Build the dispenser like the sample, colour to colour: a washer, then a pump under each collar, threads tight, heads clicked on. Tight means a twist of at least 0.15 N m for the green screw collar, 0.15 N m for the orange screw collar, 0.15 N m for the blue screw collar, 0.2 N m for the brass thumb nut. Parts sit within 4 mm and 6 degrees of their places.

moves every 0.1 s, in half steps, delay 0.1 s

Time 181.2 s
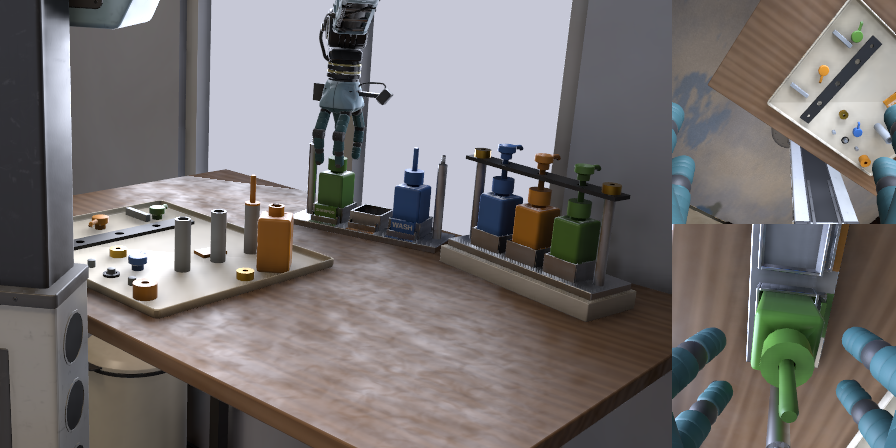C516 R507589665499600499464499407066t519459631i519542631m481541631r481458631e511501594 L384510648500600500600500492111t519566631i519434631m481434631r481566631e320468606

R469424402500490500500e586424429 Le506500503
R460440370500486500500e587434410 Le506500503
R451464349500482502500
R448482340498482502500
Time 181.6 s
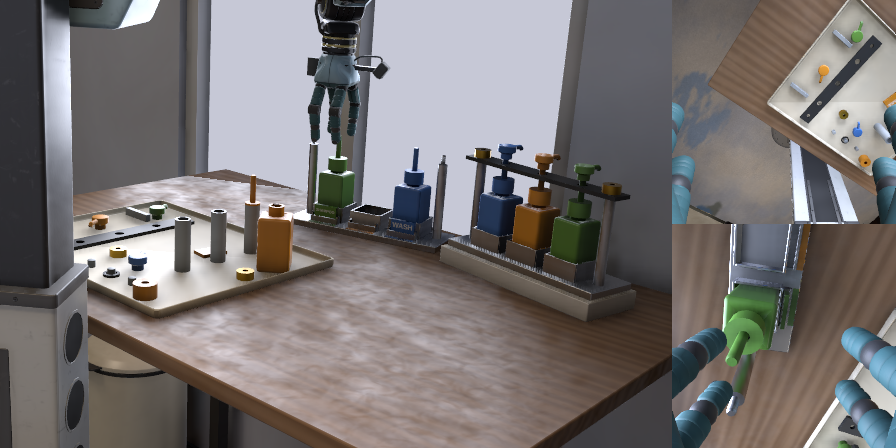C516 R503577651500600500470500405066t519459631i519541631m481541631r481458631e525490581 L384510648500600500600500492111t519566631i519434631m481434631r481566631e320468606

R447498338498482502500
R445510337498482502500
R445518337498482500500
R446528340498482500500
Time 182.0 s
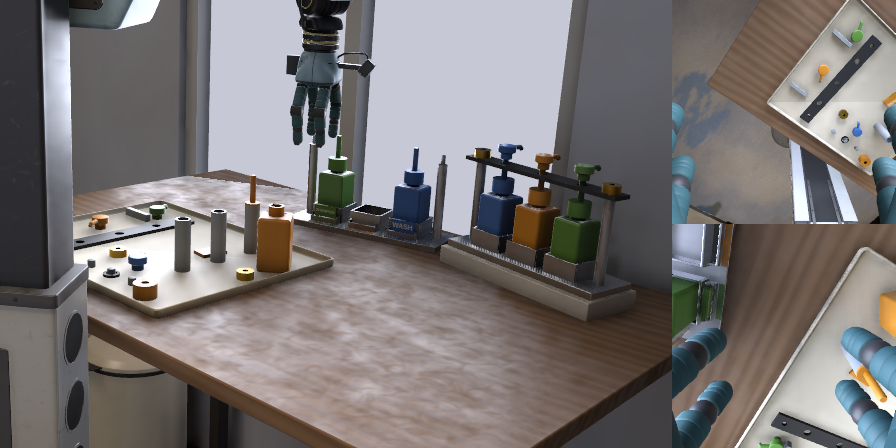C516 R495577626500600500479500402066t519459631i519541631m481541631r481458631e534490565 L384510648500600500600500492111t519566631i519434631m481434631r481566631e320468606

R448538344498482500500e524534415
R450550352498482500500
R460556380500486500500
R473556415
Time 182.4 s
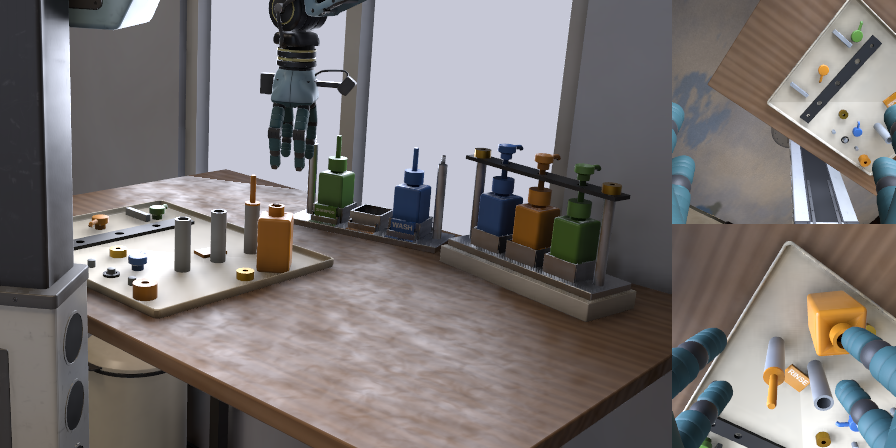C516 R488583602501600500489500401066t519459631i519541631m481541631r481458631e537495553 L384510648500600500600500492111t519566631i519434631m481434631r481566631e320468606

R483542451500494502500
hold
hold
hold
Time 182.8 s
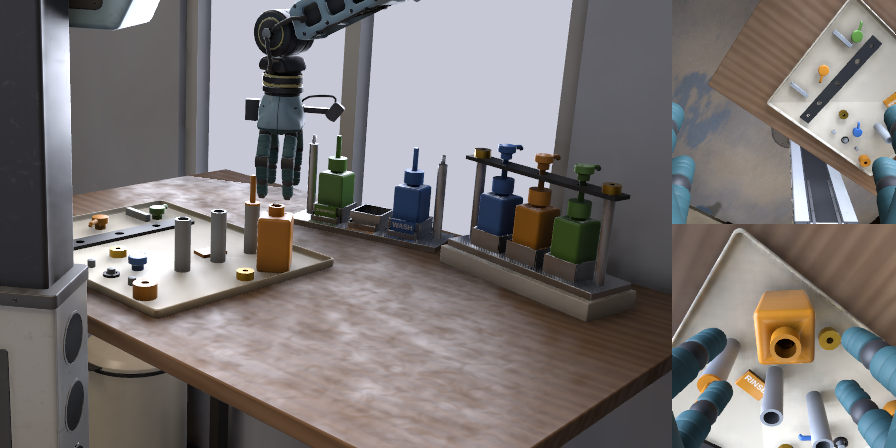C516 R485589594500600500492500400066t519459631i519541631m481541631r481458631e538497552 L384510648500600500600500492111t519566631i519434631m481434631r481566631e321468606

hold
R498522500500496500500
R496544501500492500500
R496564501
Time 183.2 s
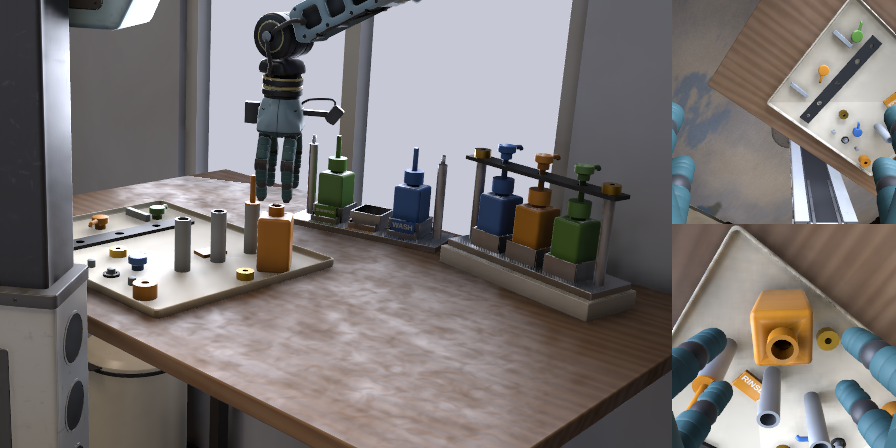C516 R485591594500600500494500400066t519459631i519541631m481541631r481458631e537498554 L384510648500600500600500492111t519566631i519434631m481434631r481566631e320468606

R498568500
R498560498e490524527
R498546498e494522513
R498528498
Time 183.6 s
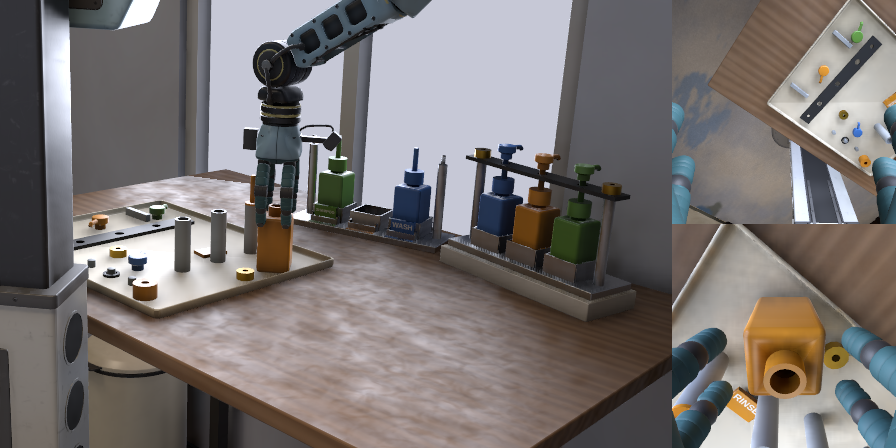C516 R485601594500600500496500400066t519459631i519541631m481541631r481458631e535501559 L384511648500600500600500492111t519566631i519434631m481434631r481566631e320468606

hold
hold
hold
hold
hold
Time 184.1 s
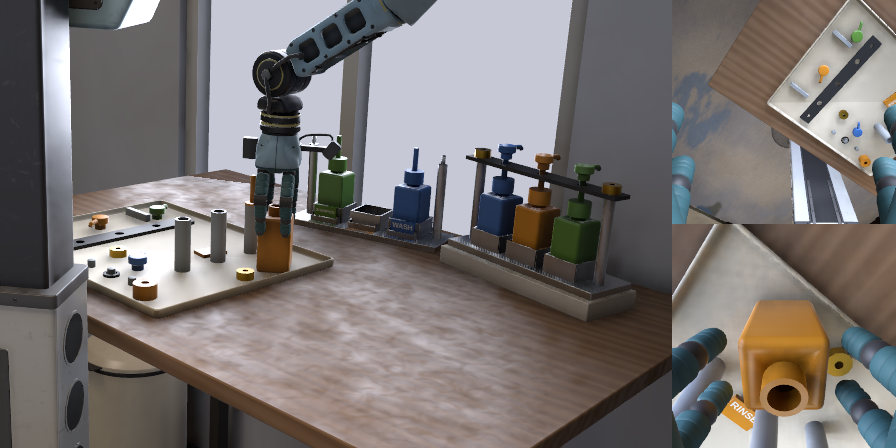C516 R485603594500600500496500400066t519459631i519541631m481541631r481458631e535502559 L384510648500600500600500492111t519566631i519434631m481434631r481566631e320468606

hold
R500502498
hold
R500502500
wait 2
Rt500512500i500488500m500488500r500512500
hold
Rt500511500i500488500m500488500r500512500
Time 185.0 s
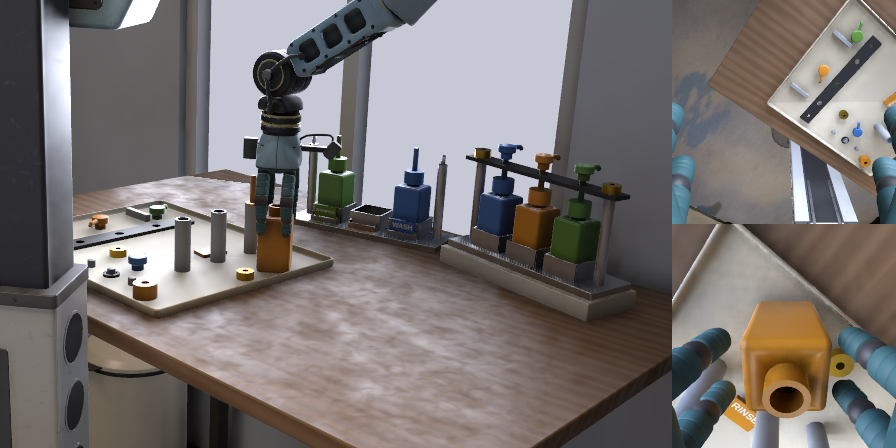C516 R485603594500600500496500400050t519468631i519534631m481534631r481466631e535502559 L384510648500600500600500492111t519566631i519434631m481434631r481566631e320468606

Rt500502499i500496499m500496499r500504499
Rt500507498i500488498m500488498r500511498
Rt500514496i500479494m500479494r500520494
Rt500516496i500475493m500476493r500524493
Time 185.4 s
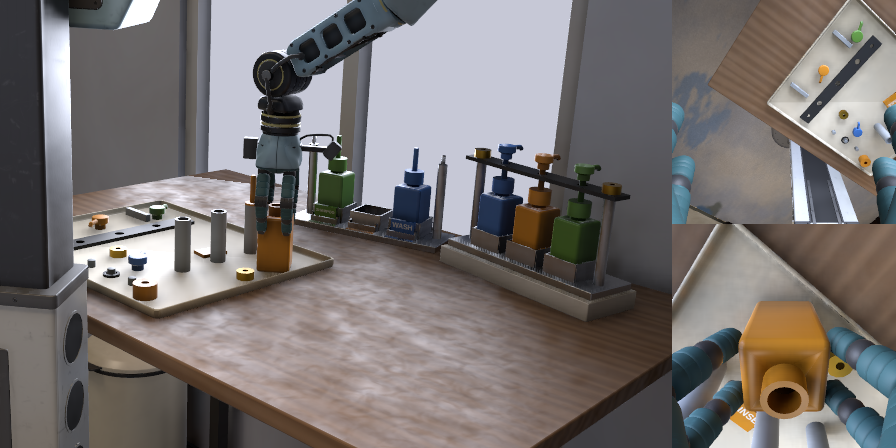C516 R485603594500600500496500400044t519470630i519531631m481530631r481470631e535502559 L384510648500600500600500492111t519566631i519434631m481434631r481566631e320468606

hold
R503490505
R511472518500504500500
R529458545500510500500
R550454579500518500500
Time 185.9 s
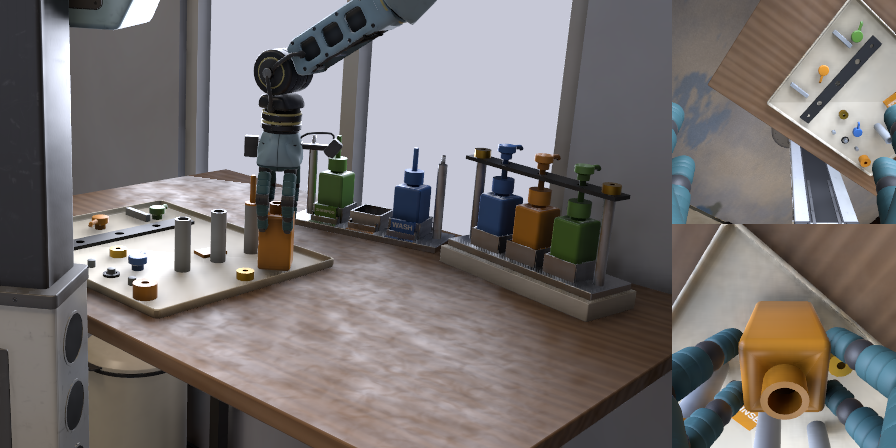C516 R486600596500600500495500400044t519470630i519531631m481530631r481470631e536501558 L384510648500600500600500492111t519566631i519434631m481434631r481566631e320468606

R568456608500524498500
R580462624500526500500
R584466633500528500500
R586470635500528500500e481488558
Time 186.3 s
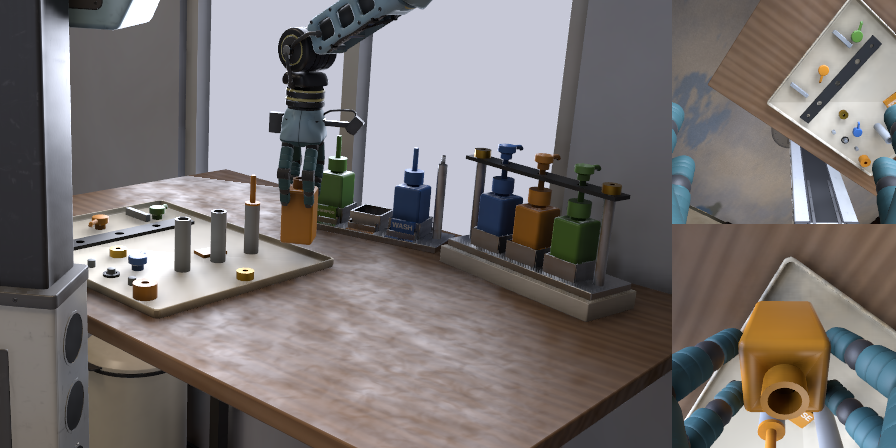C516 R497594612500600500483499401044t519470630i519531631m481530631r481470631e535499561 L384510648500600500600500492111t519566631i519434631m481434631r481566631e320468606

R584474635502530498500
R586478635502530498500
R584482635502528498500
R586488633502528498500
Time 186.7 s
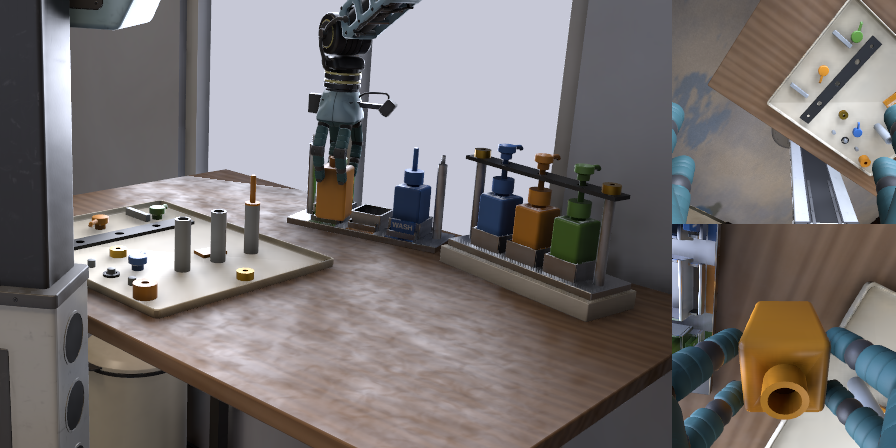C516 R510590634499600499467499406044t519470630i519531631m481530631r481470631e531498572 L384510648500600500600500492111t519566631i519434631m481434631r481566631e320468606

R576496621502526498500
R562508597502522498500
R540512565
R523512534503508496500
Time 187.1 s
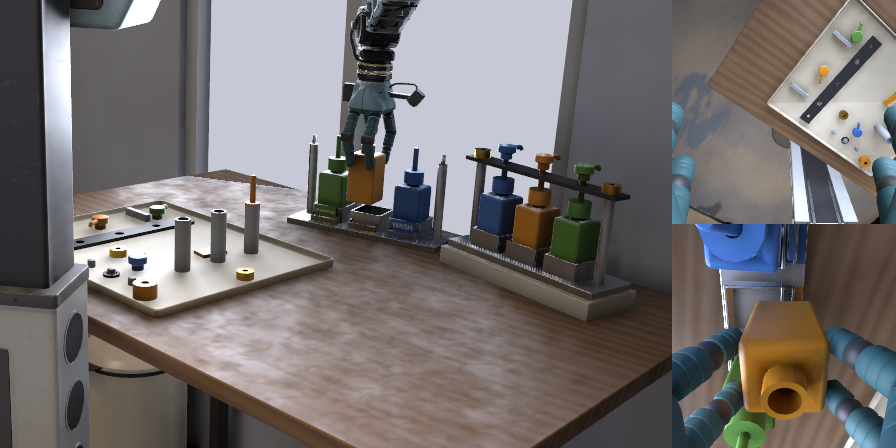C516 R523589654499600499454499411044t519470630i519531631m481530631r481470631e521503584 L384510648500600500600500492111t519566631i519434631m481434631r481566631e320468606

hold
hold
hold
hold
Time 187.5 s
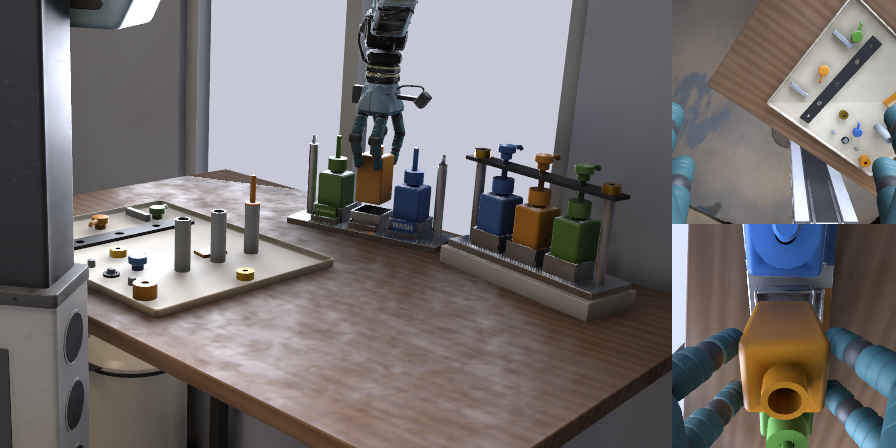C516 R524590656500600500453500412044t519470630i519531631m481530631r481470631e520504586 L384510648500600500600500492111t519566631i519434631m481434631r481566631e320468606

R496514497500498500500
R497528495500496500500
R497540495
R497546495
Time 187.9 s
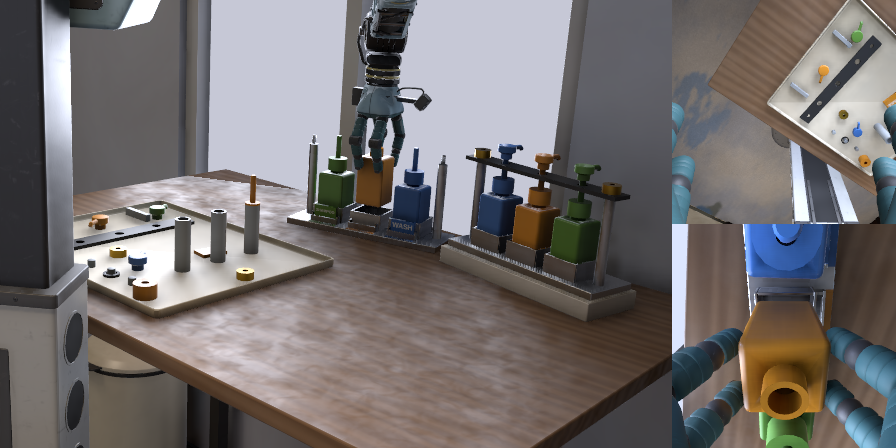C516 R524593656500600500454500411044t519470630i519531631m481530631r481470631e519506587 L384510648500600500600500492111t519566631i519434631m481434631r481566631e320468606

R498546498
R499544496
R498532498
hold
